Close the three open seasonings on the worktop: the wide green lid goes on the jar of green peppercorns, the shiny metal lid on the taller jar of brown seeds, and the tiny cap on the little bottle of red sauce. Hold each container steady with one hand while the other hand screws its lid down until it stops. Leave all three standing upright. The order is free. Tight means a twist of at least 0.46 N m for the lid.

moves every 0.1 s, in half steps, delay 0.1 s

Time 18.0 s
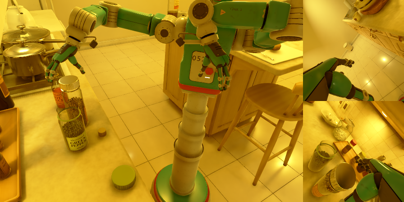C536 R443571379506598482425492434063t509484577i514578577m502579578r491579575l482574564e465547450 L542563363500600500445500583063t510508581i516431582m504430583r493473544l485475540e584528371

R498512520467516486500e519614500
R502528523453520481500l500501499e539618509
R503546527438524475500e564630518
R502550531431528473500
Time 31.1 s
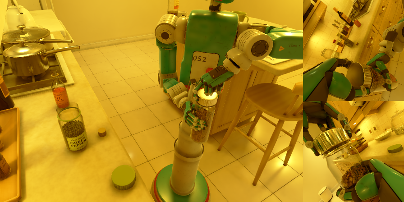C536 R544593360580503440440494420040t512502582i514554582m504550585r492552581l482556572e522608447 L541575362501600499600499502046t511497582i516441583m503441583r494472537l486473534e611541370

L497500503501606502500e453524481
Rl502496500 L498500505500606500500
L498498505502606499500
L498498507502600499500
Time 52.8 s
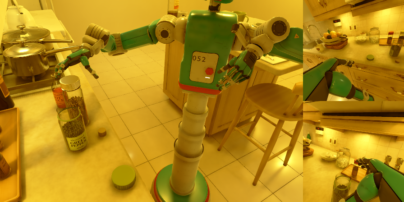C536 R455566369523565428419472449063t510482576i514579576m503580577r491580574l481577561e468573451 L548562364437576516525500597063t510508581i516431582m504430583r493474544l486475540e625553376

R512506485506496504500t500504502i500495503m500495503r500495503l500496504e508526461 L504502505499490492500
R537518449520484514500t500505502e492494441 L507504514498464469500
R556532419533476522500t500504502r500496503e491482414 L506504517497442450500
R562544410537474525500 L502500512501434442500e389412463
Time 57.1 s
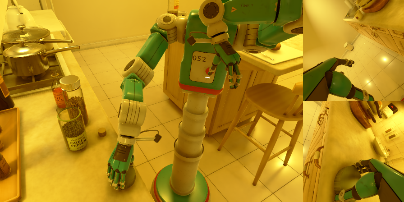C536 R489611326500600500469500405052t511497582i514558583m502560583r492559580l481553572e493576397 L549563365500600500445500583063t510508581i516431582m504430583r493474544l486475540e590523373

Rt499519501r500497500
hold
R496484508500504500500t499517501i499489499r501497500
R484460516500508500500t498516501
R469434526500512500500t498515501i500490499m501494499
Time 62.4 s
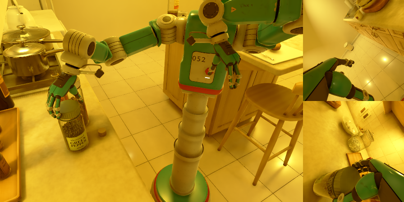C536 R451579352500600500445500417063t510489580i514567582m502568582r492567580l481560571e471566416 L549563365500600500445500583063t510508581i516431582m504430583r493474544l486475540e590524373

Rr500506497l501509494
Rl501504497
hold
Rr500501499
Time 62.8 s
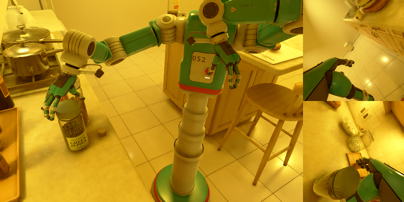C536 R451579352500600500445500417063t509483576i514579576m502580577r492580575l481577561e471566416 L549563365500600500445500583063t510508581i516431582m504430583r493474544l486475540e590524373

R503500503
Rt501499500
hold
hold
R504492501485508493500t500498499i500502499m500502499r500502499l500502498
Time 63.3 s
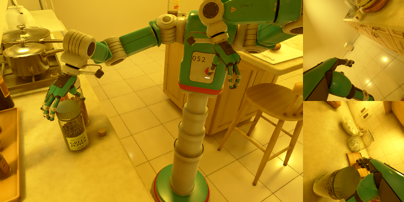C536 R451580352500600500445500417063t510482576i514579576m502580577r492580574l481577561e471566416 L549563365500600500445500583063t510508581i516431582m504430583r493474544l486475540e590524373

R503484497467518486500
R503482497454526478500i500502499
R503482497444530473500m500501499
R506482498439532471500
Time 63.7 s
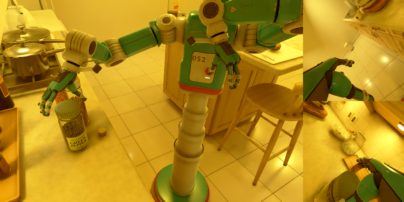C536 R451577351510596474433487427063t510481575i514581575m502582576r492582573l481579559e470569420 L549563365500600500445500583063t510508581i516431582m504430583r493474544l486475540e590524373

R508482499436534470500
R510476503434534468500
R510470505434534468500
R508464506434534468500
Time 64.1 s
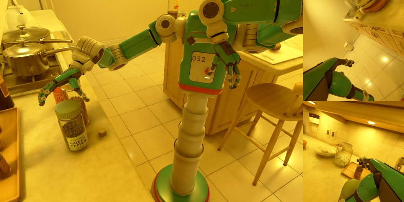C536 R452572349516570430414476456063t510481575i514581575m502582575r492582573l481579559e470577428 L549563365500600500445500583063t510508581i516431582m504430583r493474544l486475540e590524373

R507466508436534468500
R504486511436536468500
R498518513436534470500
R495564517450526478500
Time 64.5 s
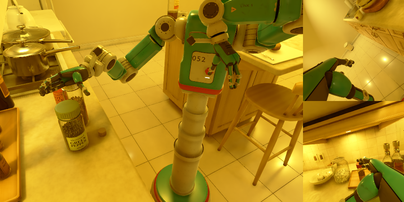C536 R453566350506526404402484490063t510481575i514581575m502582575r492582573l481579559e479590428 L549563365500600500445500583063t510508581i516431582m504430583r493474544l486475540e590524373

R493600517467518484500
R495608515482512491500
R498598511492506494500
R499580509
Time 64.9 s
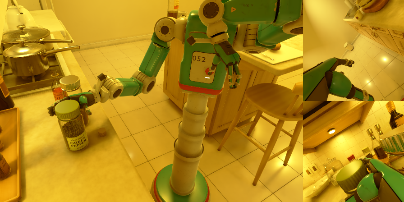C536 R451586353496504400400494504063t510481575i514581575m502582575r492582573l481579559e496603429 L549563365500600500445500583063t510508581i516431582m504430583r493474544l486475540e590524373

R500560506498500501500
R501532504
R501510502
hold
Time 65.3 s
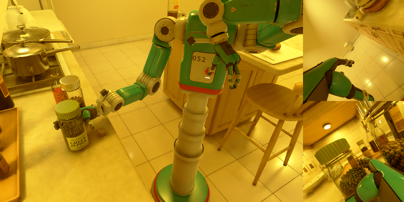C536 R450597354495503400400494504063t510481575i514581575m502582575r492582573l481579559e502605430 L549563365500600500445500583063t510508581i516431582m504430583r493474544l486475540e590524373

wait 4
R503496501
hold
hold
hold
R502498495
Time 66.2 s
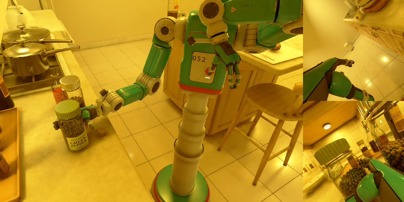C536 R450596354495503400400494504063t510481575i514581575m502582575r492582573l481579559e501605430 L549563365500600500445500583063t510508581i516431582m504430583r493474544l486475540e590524373

R502498489
R502498489
R503498490
hold
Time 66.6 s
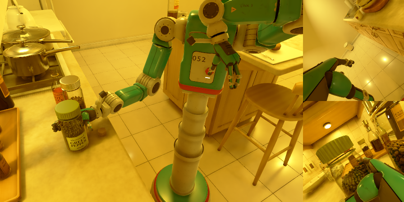C536 R450596351495503400400494504063t510481575i514581575m502582575r492582573l481579559e502605428 L549563365500600500445500583063t510508581i516431582m504430583r493474544l486475540e590524373

hold
Rt500500499
Rt500504503i500493504m500495504r500494504l501496504
Rm500495503
Rt500498499i500494504m500495504r500494503l500496504
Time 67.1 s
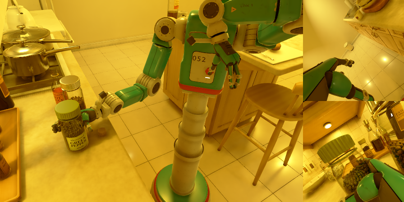C536 R450596351495503400400494504063t510482576i514578577m502580577r492579575l481577561e502604427 L549563365500600500445500583063t510508581i516431582m504430583r493474544l486475540e590524373

Ri500501500m500494503r500494503l500496503
Ri500501499m500495503r500494503l500493505
Rm500494503l500493505
Rm500495502r500495501
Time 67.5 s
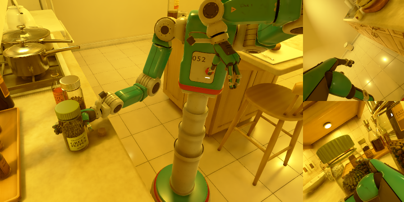C536 R450596351495503400400494504063t510479574i514577578m503573581r492572579l482571566e502604427 L549563365500600500445500583063t510508581i516431582m504430583r493474544l486475540e590524373

Rm500494501r500495501l500501500
Rm500495500r500494500
Ri500501500m500495500r500495500
Rm500495500r500495500
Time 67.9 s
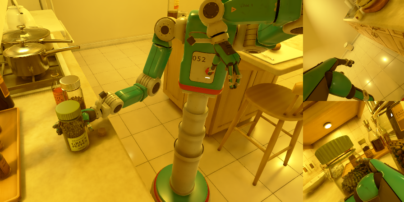C536 R450596351495503400400494504063t510479574i514577578m503566583r492565580l482570567e502604427 L549563365500600500445500583063t510508581i516431582m504430583r493474544l486475540e590524373

Rm500495500r500495500
Rm500495500r500495500
Rm500495500r500499500
Rm500495500
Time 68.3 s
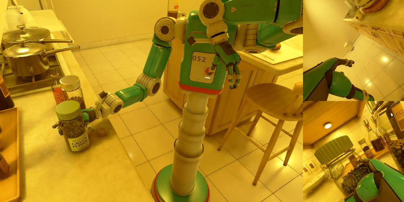C536 R450596351495503400400494504063t510479574i514578578m503560583r492561580l482570567e502604427 L549563365500600500445500583063t510508581i516431582m504430583r493474544l486475540e590524373

Rt500506503i500494502m500498500r500502500l500499501
Rt500521508i499485504m500494499r500501500l500498501
Rt502537509i499478505m500489498r500499500l500497502
Rt502539506i499478503m500484497r500494500l500498501
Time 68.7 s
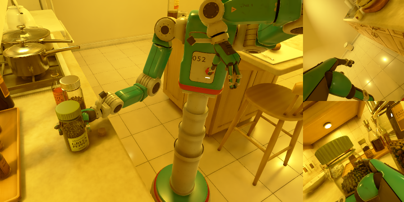C536 R450596351495503400400494504063t511488579i514567581m502560583r492563580l482568568e502604427 L549563365500600500445500583063t510508581i516431582m504430583r493474544l486475540e590524373

Rt502534502m501479495r501489500l500498501
Rt500536497i500480502m501477494l500496502
Ri500480502m501477494r501490500l500495502
Rt497535496i500480502r500491500l500495502
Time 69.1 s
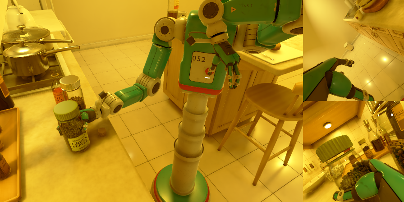C536 R450596351495503400400494504054t513497582i513563582m503558583r492559580l482566569e502604427 L549563365500600500445500583063t510508581i516431582m504430583r493474544l486475540e590524373

Rr500491499l500495502
R503498501
Rt496534497i500479501l500495502
hold
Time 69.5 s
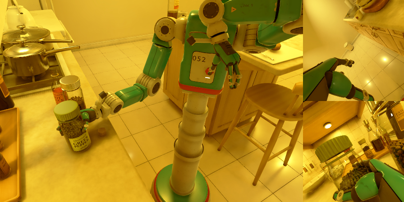C536 R450596351495503400400494504054t514496581i513564583m503557583r491558581l482563571e502604427 L549563365500600500445500583063t510508581i516431582m504430583r493474544l486475540e590524373

hold
R527486499500494500500 L474500492e473490507
R554476496500486500500 L449502482e450484514
R578472494500476500500t495535496i501478500m501480494r501491499 L461500486e462490511
R596474496500470500500 L489500498
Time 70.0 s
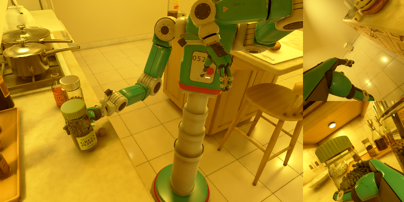C536 R457594350502503400400494498054t513497581i513564583m502557583r491558581l482563571e503605429 L542563362500600500445500583063t510508581i516431582m504430583r493474544l486475540e585522375

R610478499500468500500e502506529
R615484502500468500500i500480501l501496501e504504528
R614490504500466500500
R613492509500464500500
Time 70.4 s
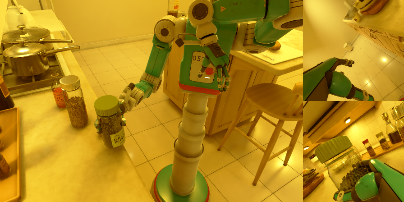C536 R480590349524503403403495475053t513497581i513563583m503557584r491558581l482563570e504607435 L542563362500600500445500583063t510508581i516431582m504430583r493474544l486475540e583521376

R612494516500464500500
R612496522498466501500
R613500526498466501500
R612500528500464500500
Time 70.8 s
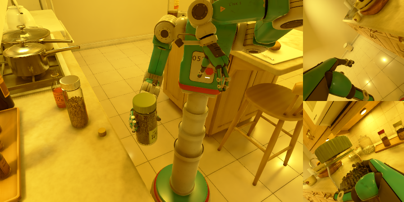C536 R504590352548503412412495452054t513497581i513564583m503557584r491558581l482563570e507607441 L541563362500600500445500583063t510508581i516431582m504430583r493474544l486475540e583521376

R611502531500464500500
R609502532501464502500
R605500527501466502500
R597500521500468500500e499500492
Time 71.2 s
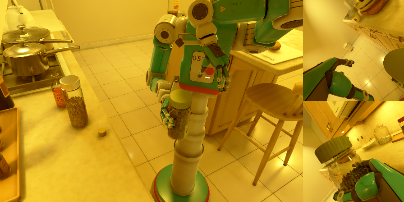C536 R527590359568503427427495432054t513497581i513564583m503557584r491558581l482563570e509608446 L542563362500600500445500583063t510508581i516431582m504430583r493474544l486475540e583521376

R581498514498474501500i501478501m501481495r501491500l500497501e497500484
R562498508498480501500e497502480
R536498504500488500500e498502484
Rr501492499e497500491
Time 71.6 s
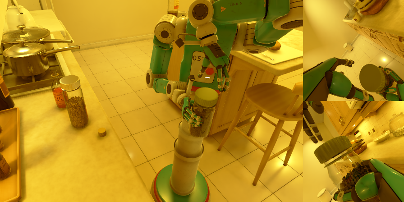C536 R543590361579502439439494421054t513497581i514564583m503557584r492558581l482564570e510608445 L542563362500600500445500583063t510508581i516431582m504430583r493474544l486475540e583521375

hold
hold
hold
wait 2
R500500500
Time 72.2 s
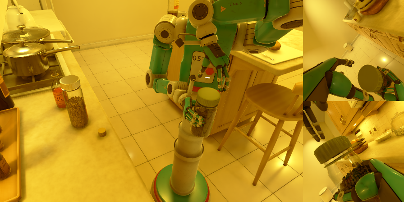C536 R543590361580503440440495420054t512497581i514564583m503557584r492558581l482564570e510608444 L542563362500600500445500583063t510508581i516431582m504430583r493474544l486475540e583521375

hold
hold
hold
R501498502498500501500 L502516499e496502499
L501536497e493504498
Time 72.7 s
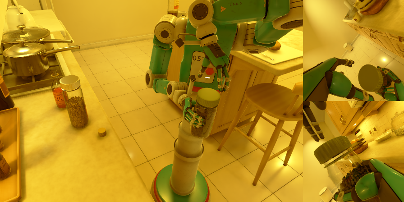C536 R543590361580503440440495420054t512497581i515564583m503557584r492558581l482564570e510608444 L542563362500600500445500583063t510508581i516431582m504430583r493474544l486475540e583521375

R503498501497500499500 L501542497e492508494
L502540499
R503500501498500501500 L503530501
L501518504
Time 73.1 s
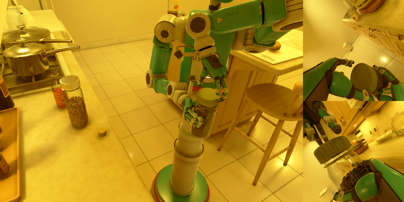C536 R543590361580501440440494420054t512497581i515564583m503557584r492558581l482564570e510608444 L542571361500600500445500583063t510508581i516431582m504430583r493474544l486475540e582523375

R501498502 L501508504
hold
hold
Lt500495501i500504501m500505500l500499499
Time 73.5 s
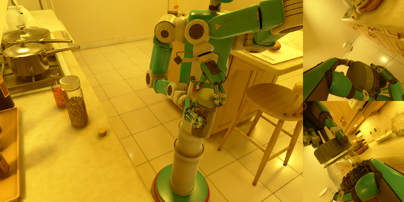C536 R543590360580501440440493420054t512497581i515564583m503557584r492558581l482564570e510608444 L542574362500600500445500583063t510508581i516431582m504430583r493474544l486475540e581524374

Rt497535497 Li500505501
Lt500493500i500505500m500505500
Lt500495500i500499500m500505500
Lt500499500m500505500
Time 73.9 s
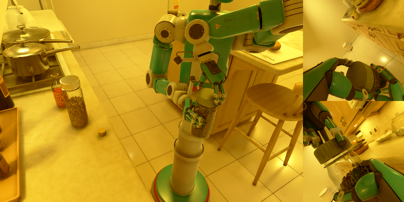C536 R543590360580501440440493420054t512496581i515564583m503557584r492558581l482564570e510608444 L542574362500600500445500583057t510502582i516435583m504435583r493474544l486474539e581524374

Lt500499500i499500500m500501500
Lt500480500i499513501m500508500r501500499l501500499
Lt502462493i499522500m500516498r501500498l501500498
Lt504452484i499526499m499524495
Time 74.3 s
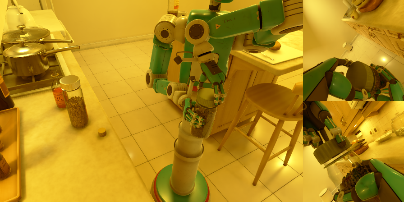C536 R543590360580501440440493420054t512496581i515564583m503557584r492558581l482564570e510608444 L542574362500600500445500583054t510500582i515437583m504437583r493474543l486474539e581524374

Li498524499r500500498l500500498
Lt505453482i498524498m500525494r500500498
Lt505453483i498525498l500500498
Lr500500498
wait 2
L503498501500524500500i498524498r500500498l500499499
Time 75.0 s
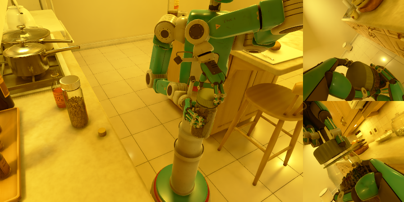C536 R543590360580501440440493420054t512496581i515564583m503557584r492558581l483564570e510608444 L542574362500600500445500583052t510499582i516438583m504438583r494474539l486474535e581524374

L503498501500550500500
L503500501500574500500
L501500502500590500500
L501500502498598501500e568512495
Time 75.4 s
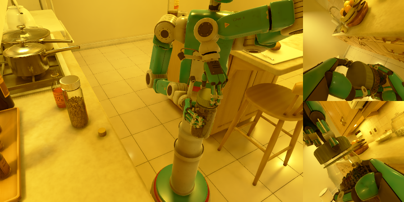C536 R543590360580501440440493420054t512496581i515564583m503557584r492558581l482564570e510608444 L542574362500600501482499598051t512499582i516438583m504438583r494474537l486473535e587524373

L501500502498600501500
L501498502500600500500
L501498502500600500500t502453482r499499500l500499499
L501500502498598501500e558532501
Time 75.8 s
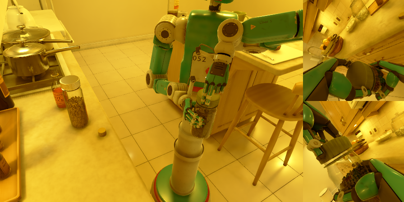C536 R543590360580501440440493420054t512496581i515564583m503557584r492558581l482563570e510608444 L542574362500600501551499586051t512499582i516438583m504438583r494474537l486473534e602528372

L501500502498598501500
L501500502500600500500
L498500501500600500500
L498500501500598500500t501453483r500499500
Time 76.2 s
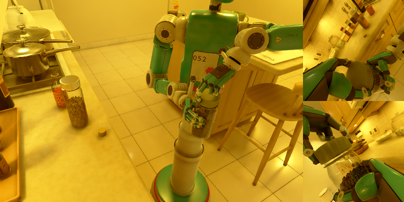C536 R544590360580501440440493420054t512496581i515564583m503557584r492558581l482563570e510608444 L542574362501600500595499531051t512499582i516438583m504438583r493473537l486472534e612535372

L499500503500598500500
L499500503500600500500
L499500504500602500500
L499500504500602500500e440516481
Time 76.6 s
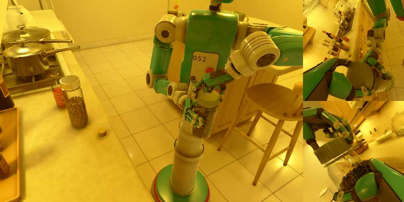C536 R544591360580501440440493420054t513496581i514564583m503557584r492558581l482563570e510608444 L542574361500600500592500462051t512499582i516437583m504437583r493472537l486472534e609543368

L499500504500598500500
L499498504499584498500
L499498504499572498500t497455483i499526498
R501498504500498500500 L501500504497564499500t493455483
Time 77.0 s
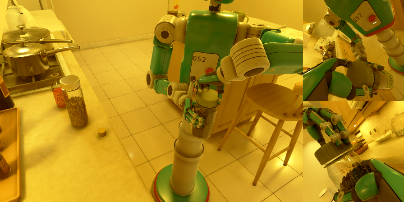C536 R543590360579501439440493421054t512496581i515564583m503557584r492558581l482563570e510608444 L542574361500600501551501414050t518498582i514436583m502438583r493472537l486472534e597546365

L501500504497558499500
R501498504500496500500 L501498504499538498500t489454482
hold
L501500504498506501500
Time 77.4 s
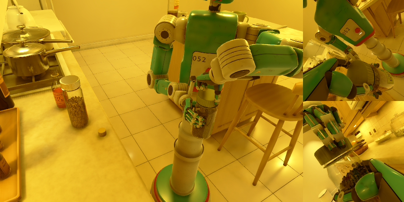C536 R543590360579501439439493421054t512496581i515563583m503557584r492558581l482563570e511608444 L541574361500600501522501402050t520497582i512436583m501439582r493472537l486472534e589547365

Li503527498m504525494
hold
Lt491461488i502523499m503521496
Lt496487500i500507501m501507500
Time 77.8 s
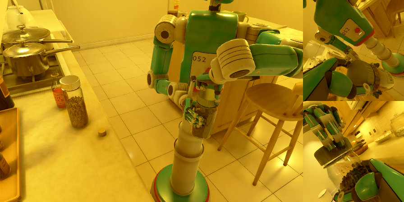C536 R544590360579501439439493421054t511496581i515563583m503557584r492558581l482563570e511608444 L541575361500600501522501402050t521497582i514436583m502439582r493472537l486472534e589547365

Lt499501500i499499500m499499500
Rt499535497r500492500l501496501 L503498503t498503500i499497500m499497500
R499498503 Lt497505500i500496500m500495500
Lt493510499i502496499m502492500r500500501l500501502
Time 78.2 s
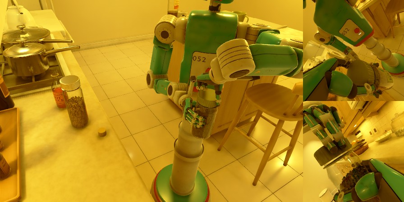C536 R544590360580501440440493420054t512496581i515563583m503557584r492558581l483563570e510608444 L542574361500600500521500402056t522500582i512433582m500436582r493472537l486472534e589547365

R501498502500498500500 Lt491509499m503494500r500501504
Lt492505500i502499500l500501503
L501500504t494501500i503499500m502500500r500500502l501502502
Lr500500501l501501502
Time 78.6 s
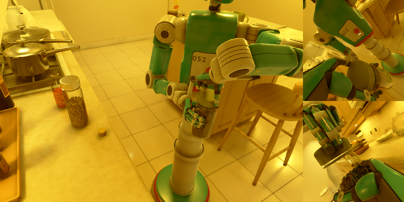C536 R544590360580501441441493420054t512496581i515563583m503557584r492558581l483563570e510608444 L542574361500600500520500402063t513509581i514430582m503430583r493473541l485473536e589547365

Lt498499500r500500501l500500502
Rr501493499l499496502 Li500501500
Lr500500501l500500501
Lr500500501
L501494504r500500501
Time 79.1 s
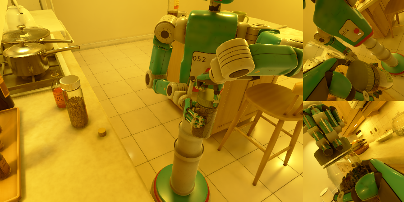C536 R544590360580501441441493420054t512496581i515563583m503557584r492558581l482563571e509608444 L542574361500600500520500402063t510508581i516431582m504430583r493473542l486474539e589547365

L501472504l500500501
R497498503500502500500 L501452504500494500500
R477500502500508500500 L499456504500466500500e512470504
R454500497500514500500 L499472504500436500500
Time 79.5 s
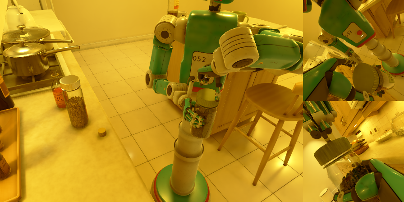C536 R543590360580501440440493420054t512496581i515563583m503557584r492558581l482563571e510608444 L542568361500600500524500403063t510508581i516431582m504430583r493473543l486474539e588544365

R426498490500522500500 L501484504500414500500
R405496485500530500500 L502488506500404500500
R391496481500536500500 L502490506500400500500
R386496479500540500500 L502490506500400500500r500501501e556474520
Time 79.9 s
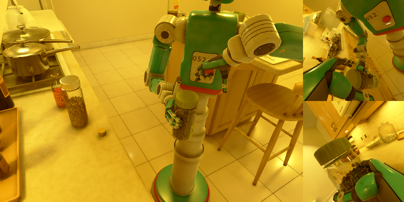C536 R526590357568501427427493432054t512496581i515563583m503557584r492558581l482563571e507608446 L542565362500600500577500436063t510508581i516431582m504430583r493473543l486474540e600541367

R385496479500542500500 L499492504502400499500e547468524
R383496482498542501500 L499494504502400499500e535462526
R382496484500540500500 L499496504500400500500
R382498484500540500500 L499498504500400500500
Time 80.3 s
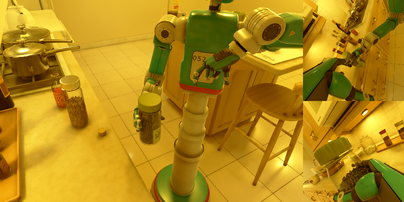C536 R500590353544501410410493456054t512496581i515563583m503557584r492558581l482563571e507607443 L542563362501600500600499503063t510508581i516431582m504430583r493474544l486474540e610534372

R382502489500540500500 L499498503501400502500
R382504491500540500500 L501498502501400502500
R384506495499538498500i499478500l501497501 L501498502500400500500e459448521
R386510496500538500500 L501498502500400500500
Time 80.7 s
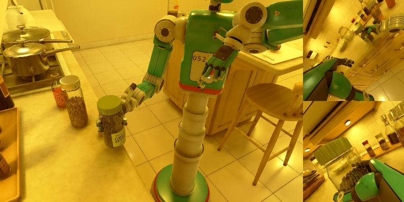C536 R475591350517501401402493483054t512496581i515563583m503557584r492558581l482563571e507607436 L542563362501600501573499569063t510508581i516431582m504430583r493474544l486474540e610524377

R398512500500534500500 L499498503501398502500
R416514502500528500500 L501498502501398502500e428462517
R439516502500522500500 L503500503500400500500
R463516503500518500500t501527499i499485501m500486496r500494500l500497501 L503500503498402501500
